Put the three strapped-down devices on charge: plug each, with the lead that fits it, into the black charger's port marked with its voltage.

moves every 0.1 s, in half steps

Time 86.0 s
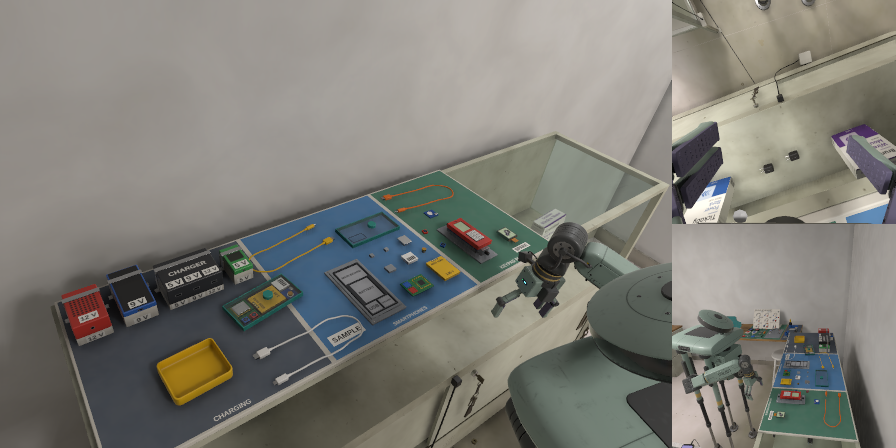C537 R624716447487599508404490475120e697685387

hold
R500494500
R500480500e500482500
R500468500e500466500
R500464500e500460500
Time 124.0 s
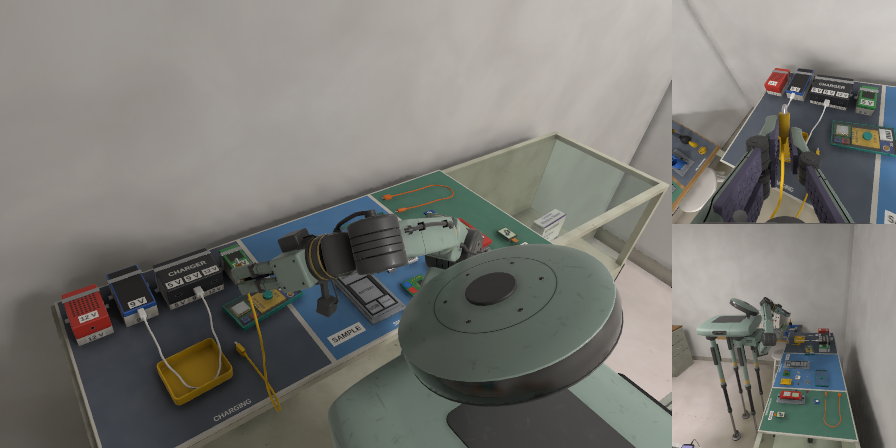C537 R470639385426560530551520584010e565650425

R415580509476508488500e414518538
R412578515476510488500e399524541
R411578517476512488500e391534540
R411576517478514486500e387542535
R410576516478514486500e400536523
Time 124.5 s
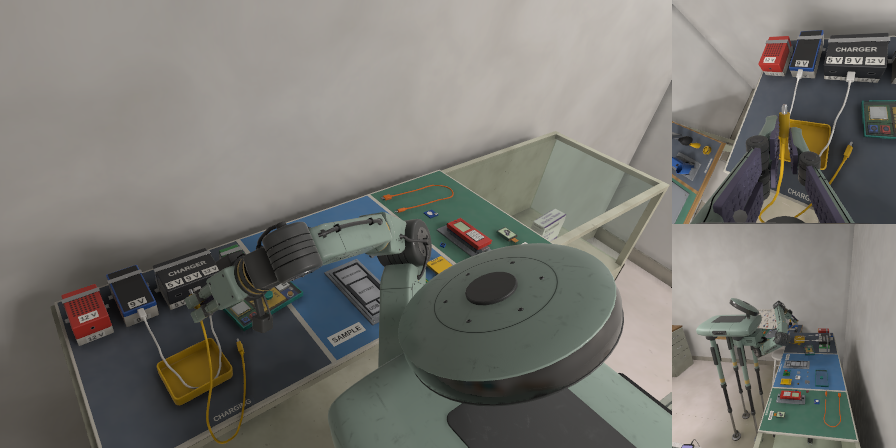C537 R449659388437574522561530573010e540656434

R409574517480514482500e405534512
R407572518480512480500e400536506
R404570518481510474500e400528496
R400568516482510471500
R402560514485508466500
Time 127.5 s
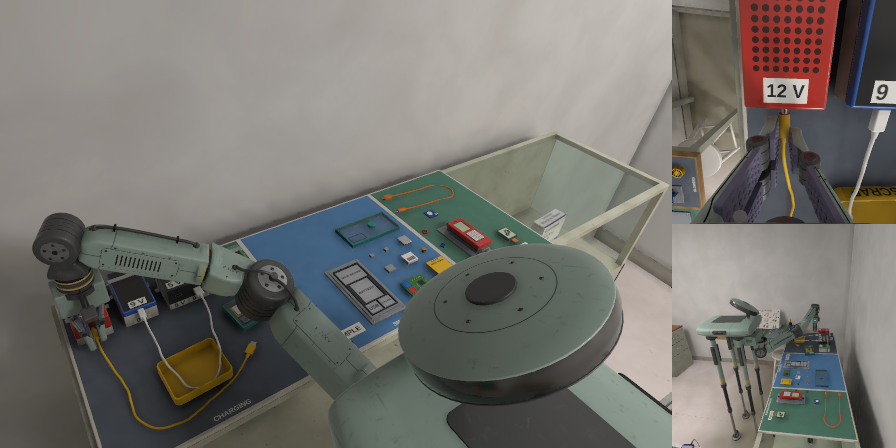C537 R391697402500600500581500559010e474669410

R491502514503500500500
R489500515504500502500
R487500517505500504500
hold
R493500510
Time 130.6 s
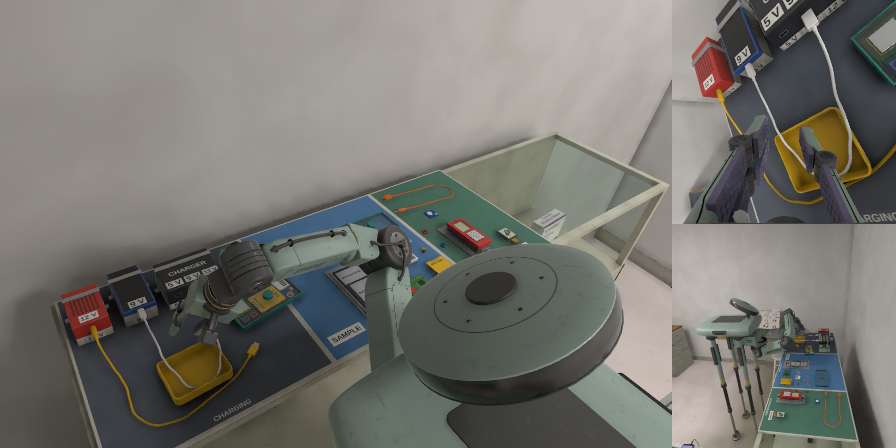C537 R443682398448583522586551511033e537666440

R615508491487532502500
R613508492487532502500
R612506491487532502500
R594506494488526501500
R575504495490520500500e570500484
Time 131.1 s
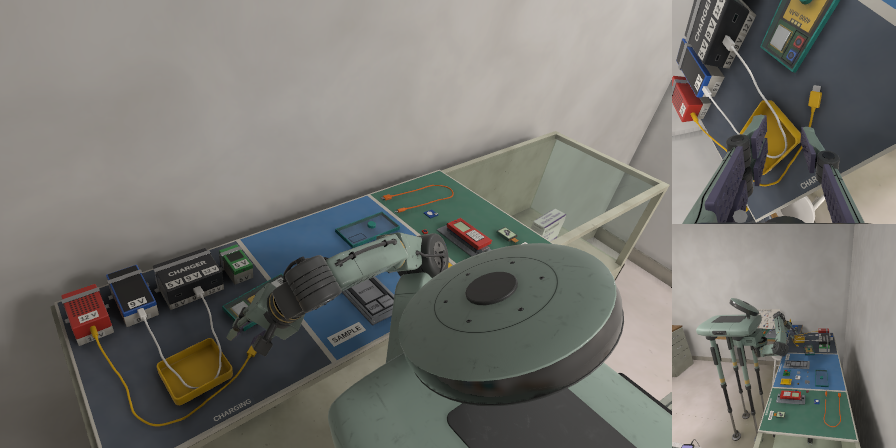C537 R470684395451583527583554483036e557669440

R552504497492516499500e564490479
R532502497494510499500e549486479
R516502498
hold
R503500500
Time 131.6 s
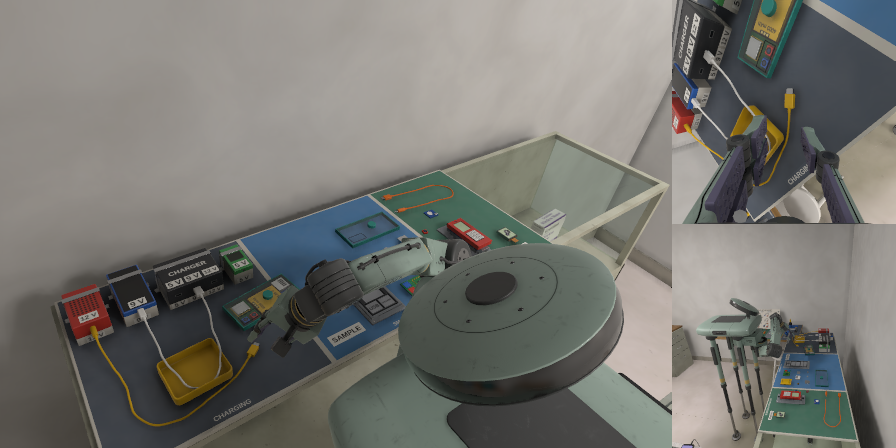C537 R478685395453584527581553475036e567668436

R500500500500502500500
hold
R500500500
R498502501499500498500
R492510506495500489500
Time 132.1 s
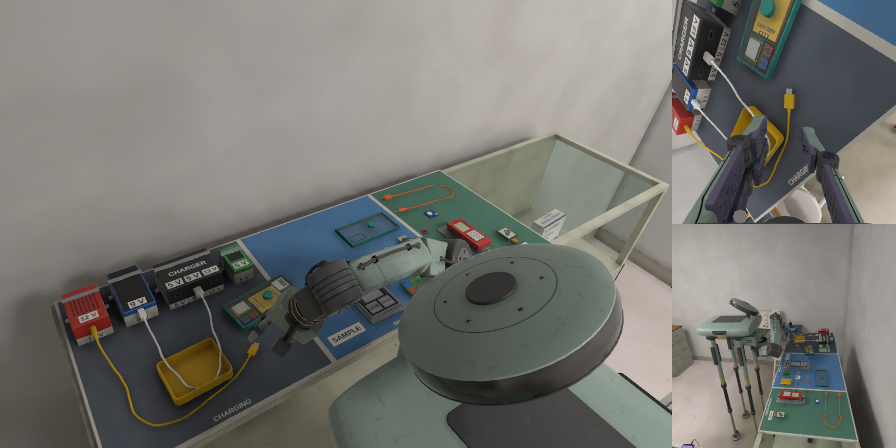C537 R478685395454584527581553474036e567668436

R481522511488500477497
R471534518480500465500
R466542522475500459496
R465544523474500454500
R466544522476500456500
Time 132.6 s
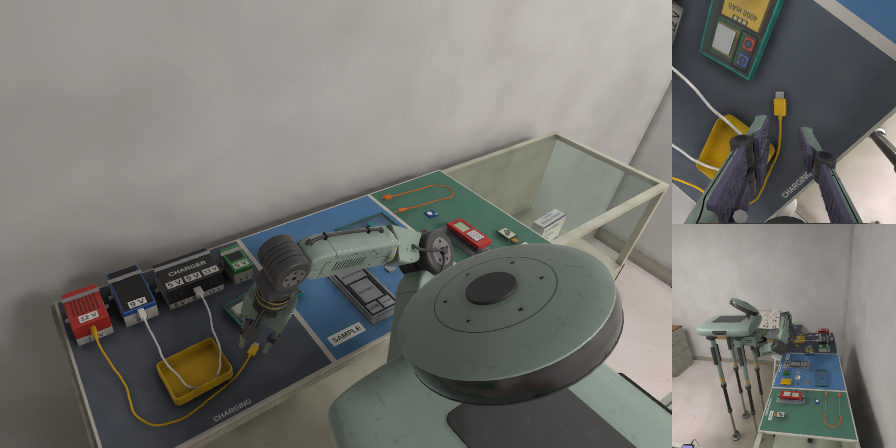C537 R471693399482598510592520468032e554665438

R473548517481500467500
R482552513486500478500
R492544506495500489500
R497532502
R500520500
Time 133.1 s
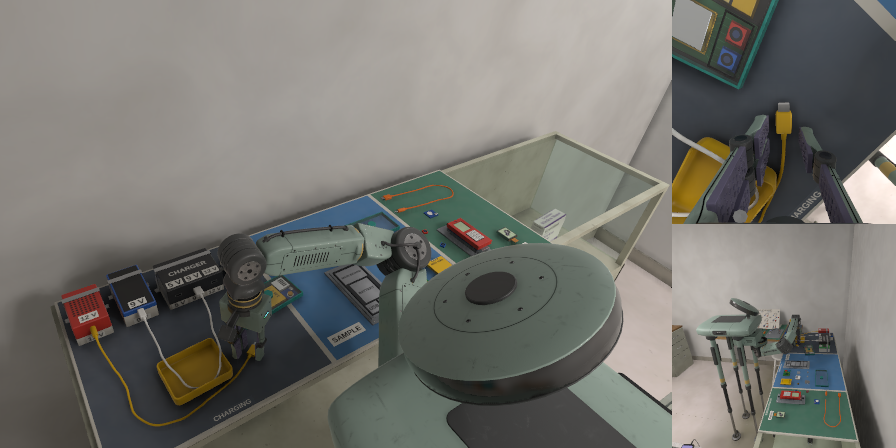C537 R467705402501600500594499466032e545667440

R500510500501500502468
hold
hold
hold
hold
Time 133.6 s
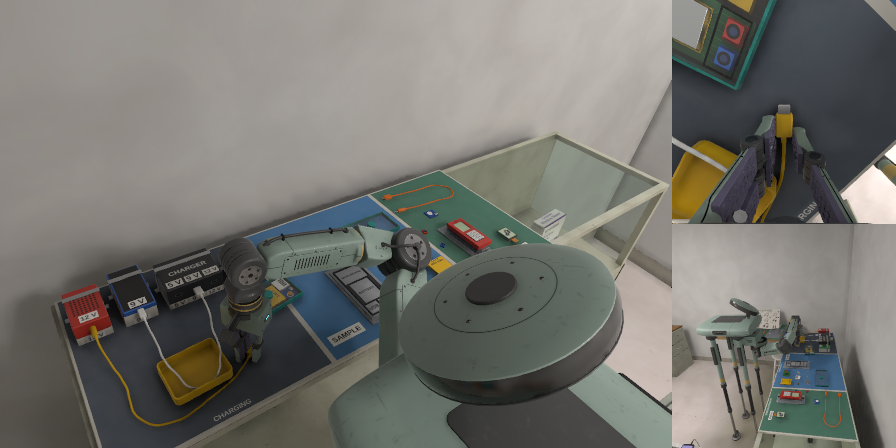C537 R467706402500600500594500466017e545668441

hold
hold
hold
R500498500
R500486500
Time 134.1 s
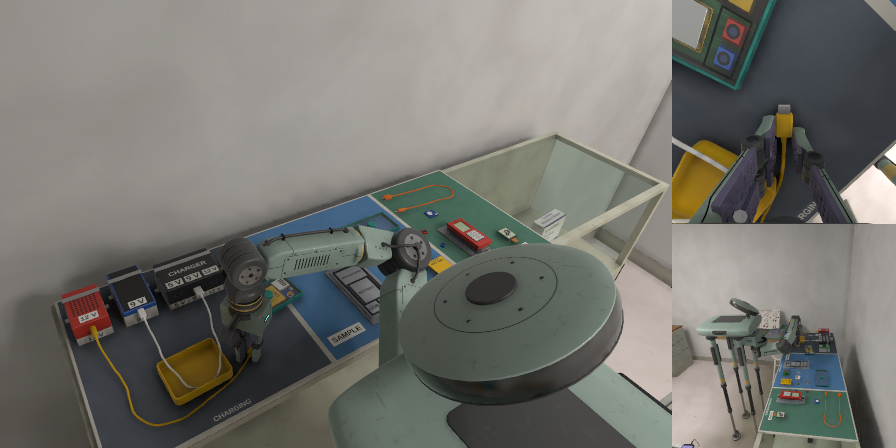C537 R467706402500600500594500466016e545668441

R500472500
R500464500
R500464500
R500478500
hold
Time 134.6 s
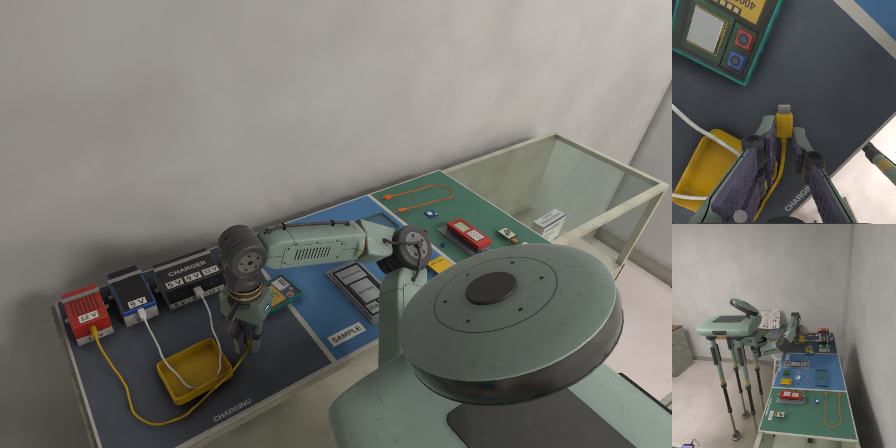C537 R467698402500600500594500467016e545665439

hold
hold
R500500500
R496486505504498505500
R490464510509494516500
R483438517517488527500
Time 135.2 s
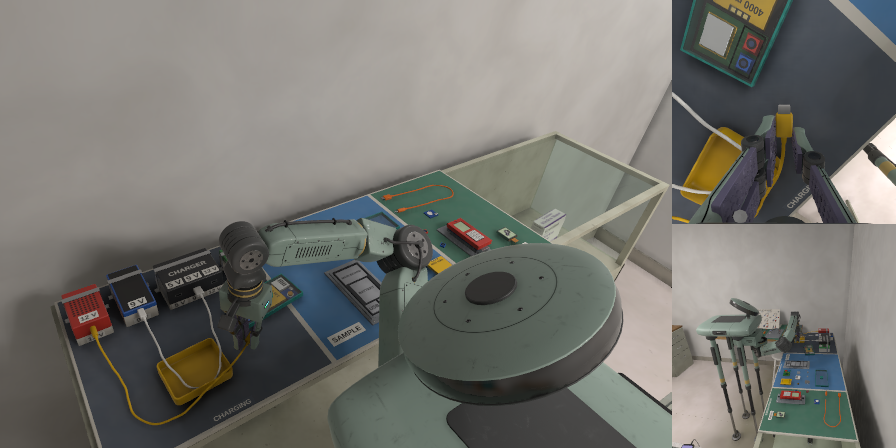C537 R466695403496600503595505468016e545664439

R476416525525484534500
R469406532530478538500
R465410540537472537500e520492493
R465430550540460528500e514504499
R466462562542450514500
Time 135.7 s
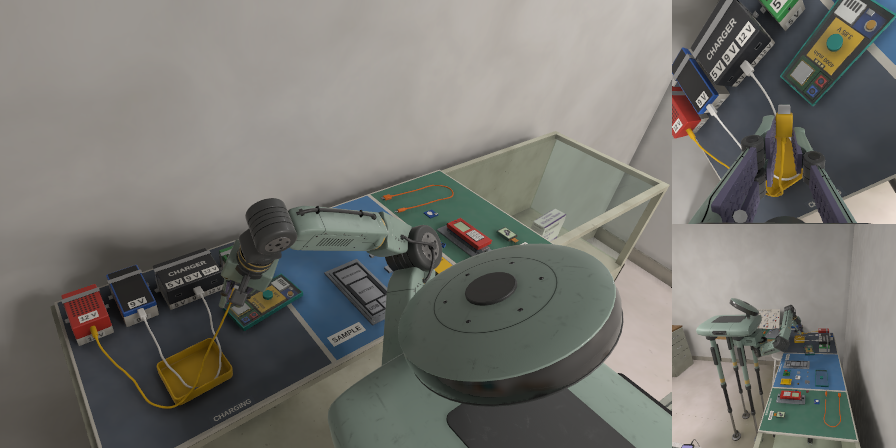C537 R459674412464590524592538497016e549662437

R468500568538444495500
R470530568532442479500
R475546560517446468500
R479556550501454460500
R481558538486464453500e456496500
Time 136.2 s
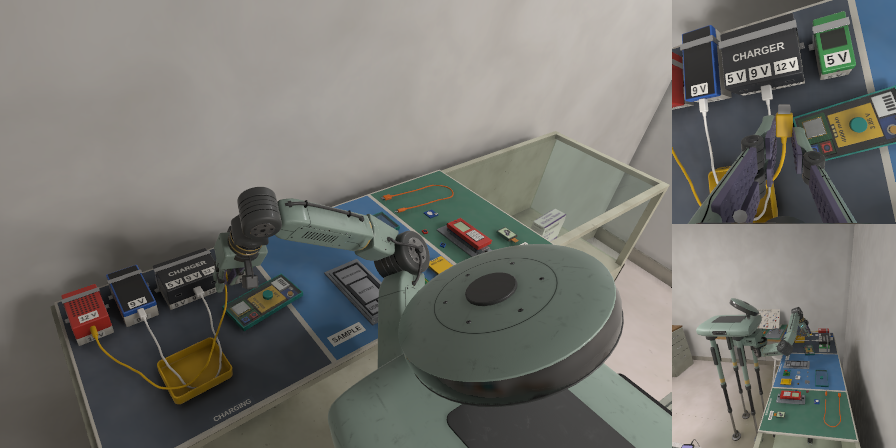C537 R452681428468592524587518547016e543671442

R487556527475476452500e451476491
R489550523473484456500e445488493
R488550524474490464500e444506498
R485544523484494477500e462502498
R489532518e485492496
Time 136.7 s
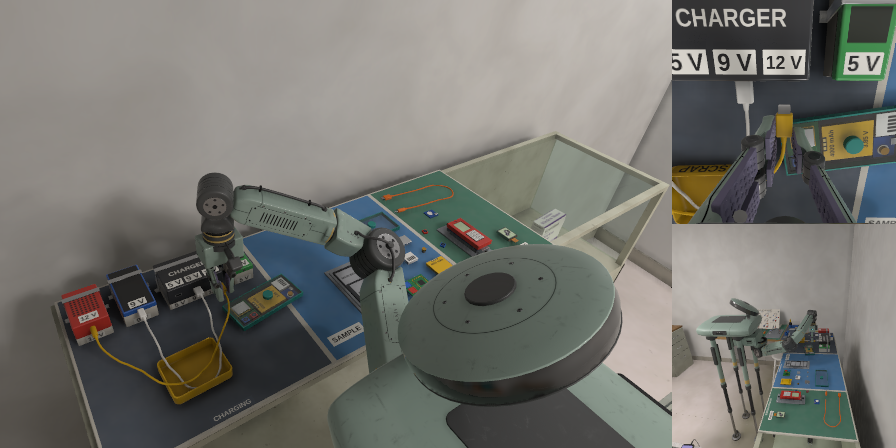C537 R448694435500600500582500557016e531669441

R491518511499498498500e498492497
R496510508
R496506505
hold
hold
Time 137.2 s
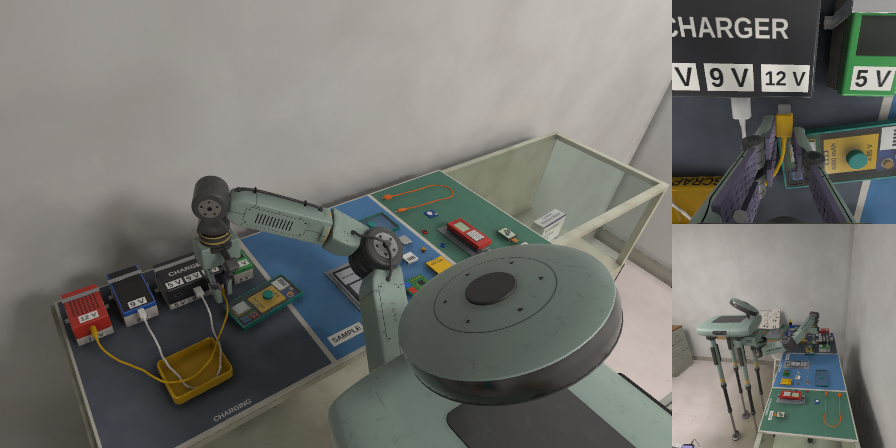C537 R447697437500600499581500558016e531669441

R500500500
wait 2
R498500504
R496500505503500500500
R496500508
R494500509
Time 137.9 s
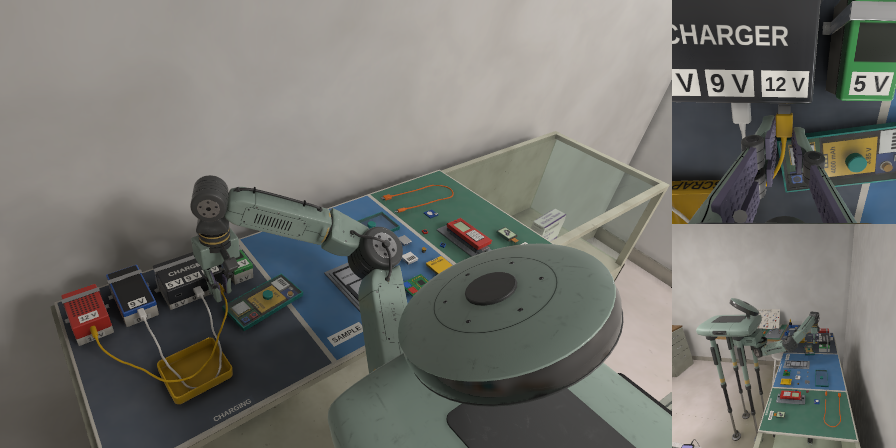C537 R446697438500600501582500558016e530669441

R493500510
R493500510
R491500511
R491500514501500502500
R489502518
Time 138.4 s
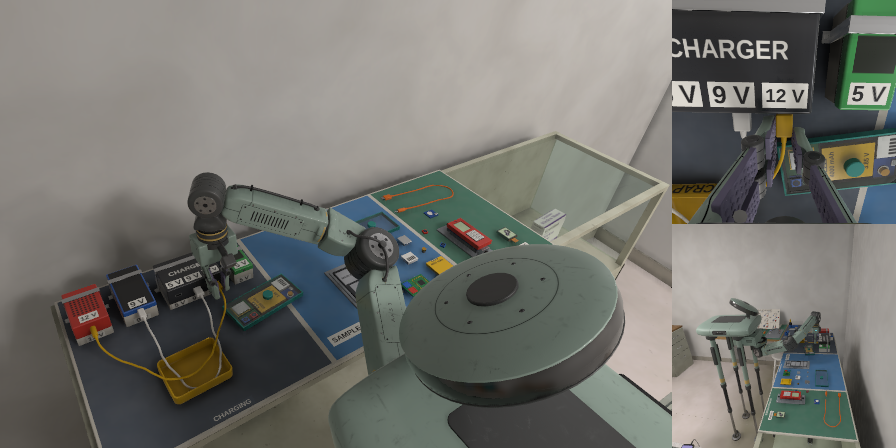C537 R445697440501600500581499558016e528669440

R485502521505500504500
R485502521506502505500
R486502522
hold
hold
R496500508502502503500
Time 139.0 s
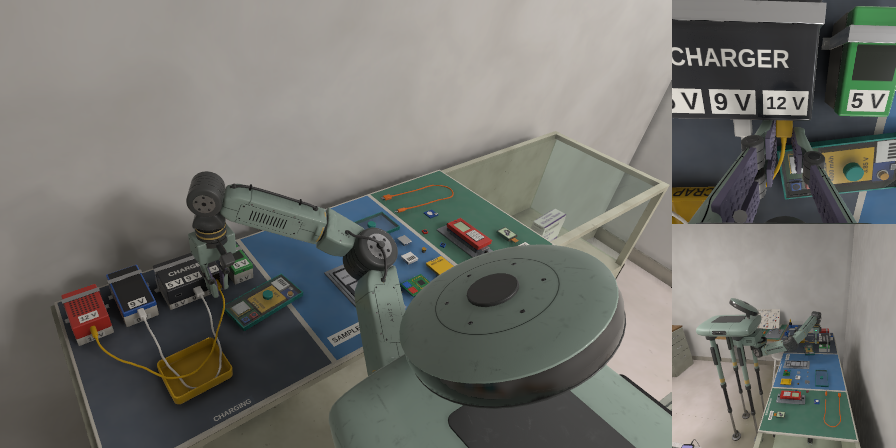C537 R444697441501600500581499559016e527670440

R501500502501502502500
R502500499
hold
hold
R501500502500502500510
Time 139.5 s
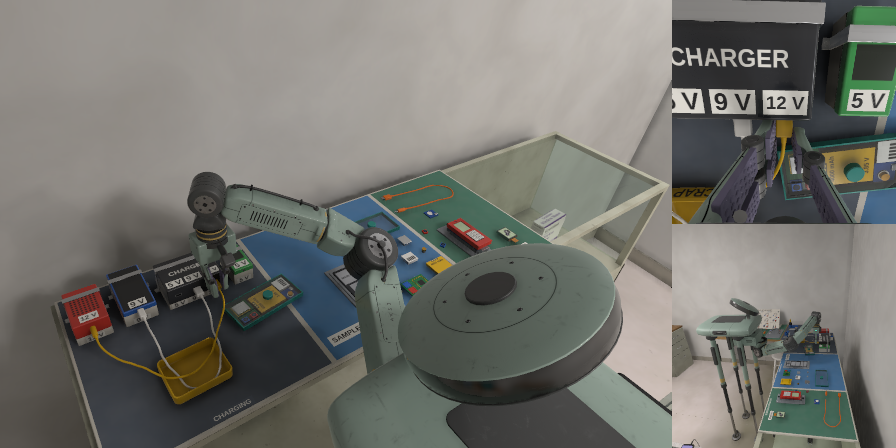C537 R444697441500600501581500558016e528670441

hold
hold
hold
R502496499
R503474498500498500500e499482491
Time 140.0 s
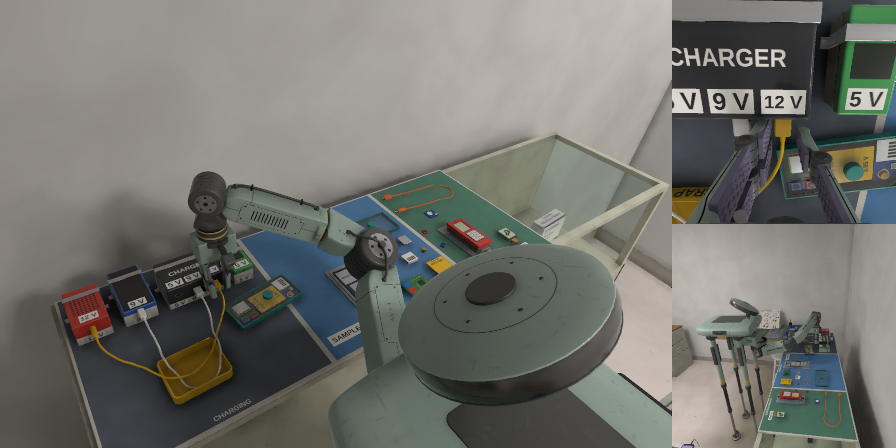C537 R444697441500600501582500558026e528670441

R510450500503496500500e505470486
R537446520516482508500e544474493
R566458546531468515500e591490503
R586470564540458518500e622506505
R588478567545456514503e627518502
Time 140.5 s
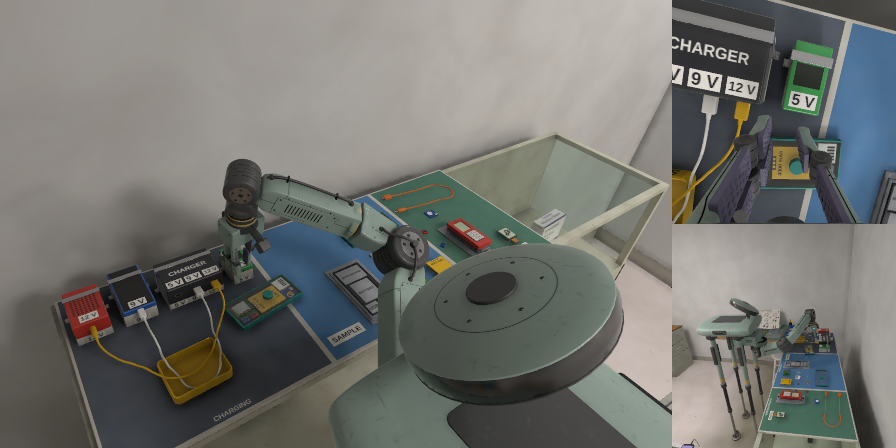C537 R458686450487597521566492575026e543666440

R589484569547456510500e625528496
R589484569545458504500e619536490
R588488567542460497500e607536484
R590494566538462487500e596536480
R594498568535464480500e587534477
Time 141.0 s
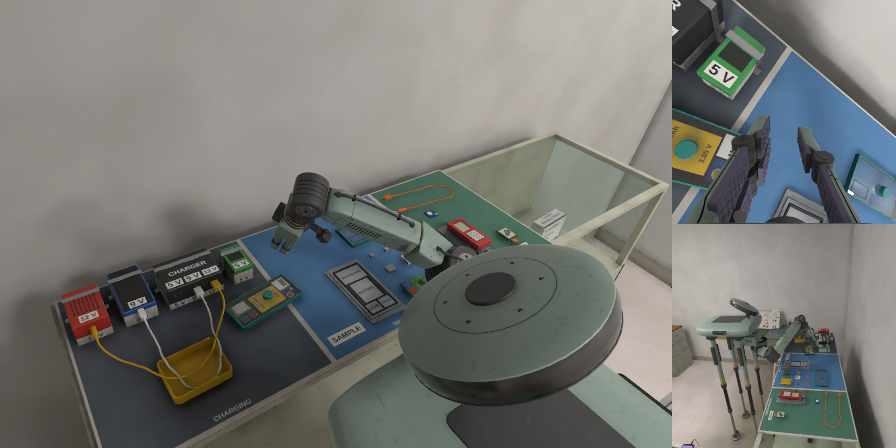C537 R481683467476584549535461585029e573674436

R591502565530466473500e573528474
R591506565525466467500e564522473
R591508565520468463500e556516472
R594508565519468462500e552512470
R593510564518468460500e549514469
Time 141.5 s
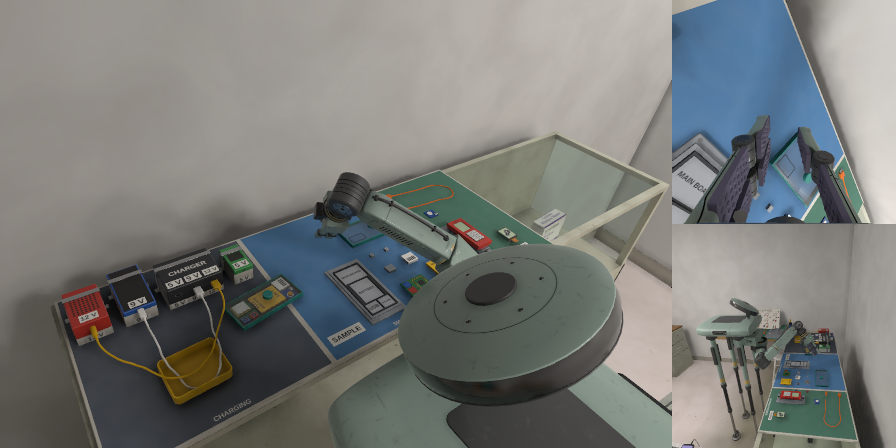C537 R506684484484579559495439579029e590680429

R593510564518470460500e547514469
R590508563516470461500e542512469
R580506556513474463500
R561506543510480470500
R540504528508486480500
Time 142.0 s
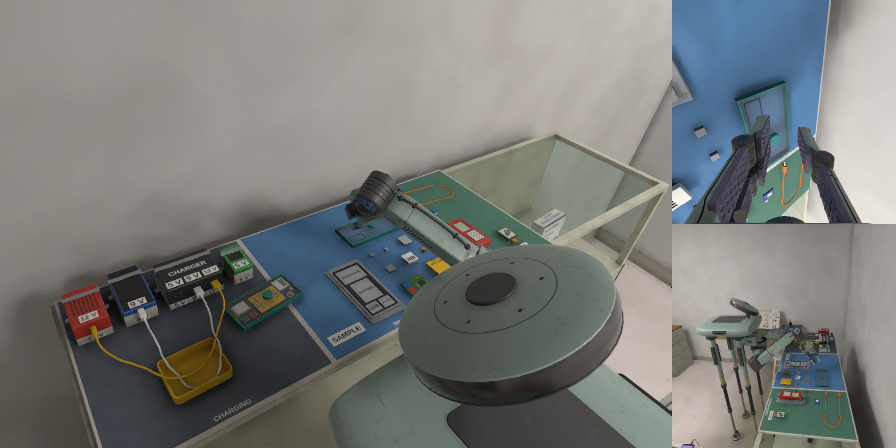C537 R525686498493575566459438567029e600683422

R525502517506492488500
R513500508
hold
R501500502499500498500
hold
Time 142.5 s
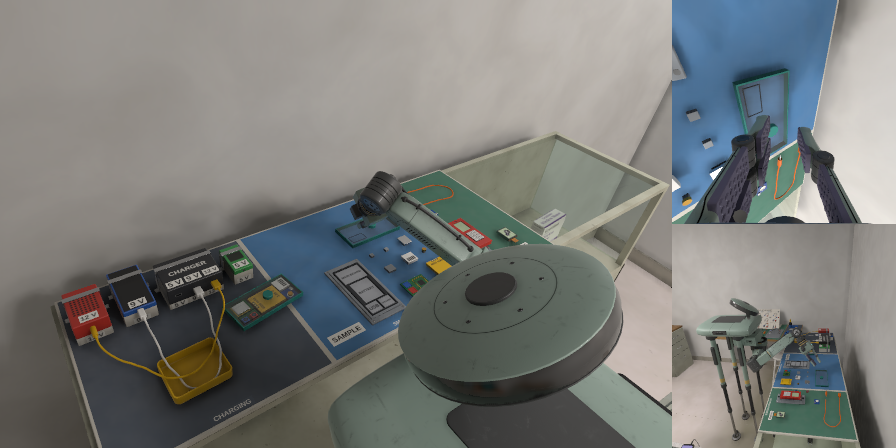C537 R528686500495574567455439565029e601684421

R500500500500500500500
hold
B500499500
B500496500
B500490500
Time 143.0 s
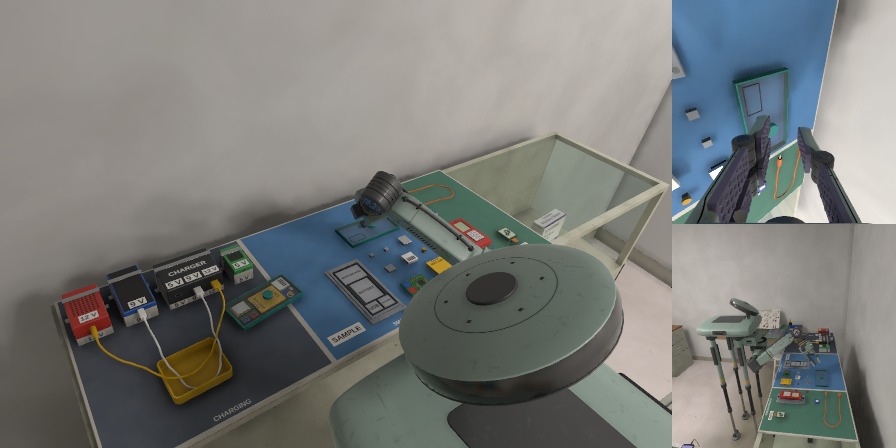C537 R529686500495574567455438565029e602684421

B500483500
B500475500
B499469501
B499464501
B500461501
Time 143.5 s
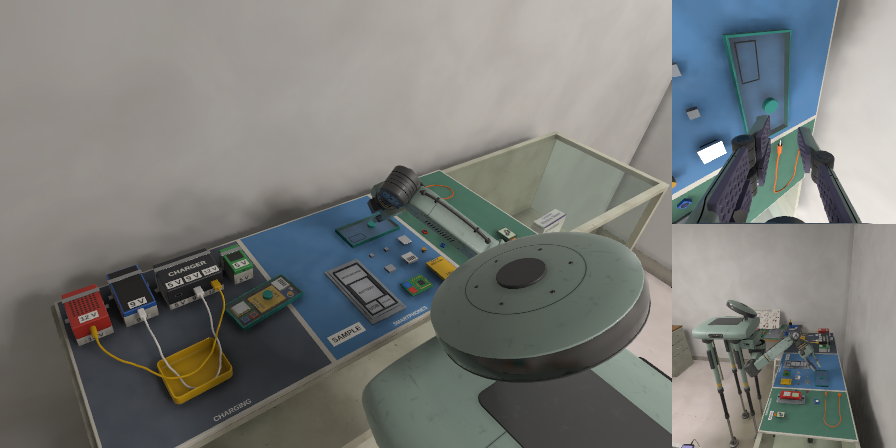C537 R541686508494574567455438565029e612684428

B500459500
B500458501
B499458501
R500500500 B500460501
B500464500
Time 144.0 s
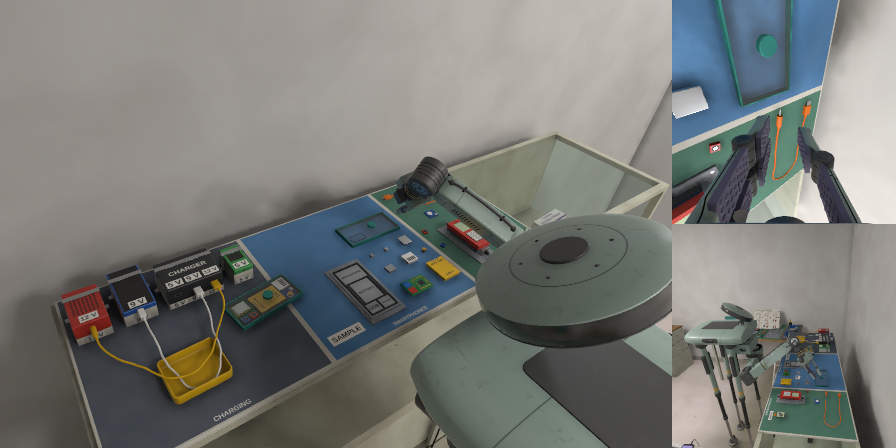C537 R558686520494574567455438564029e630684440

B500467500
B499473501
B499480501
B500487500
hold
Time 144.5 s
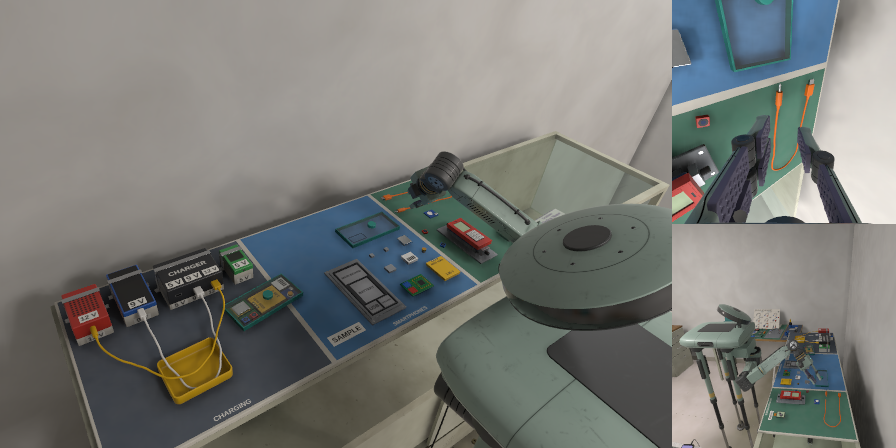C537 R567686526494574567455438564029e640684448

hold
hold
hold
hold
R498508511487500499500
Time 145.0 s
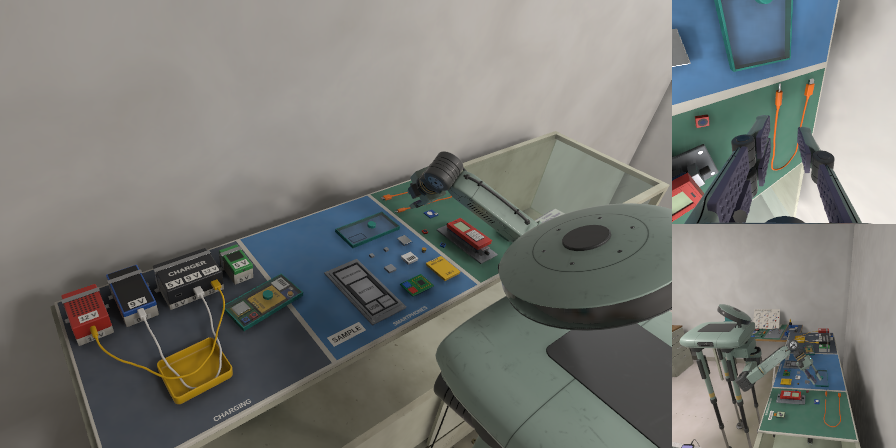C537 R566687526494575566455439565029e640684448

R497516520473500497500
R493524532462500495500
R494528536454500494497
R494528539449500495500
R494530539449500495500e411474545
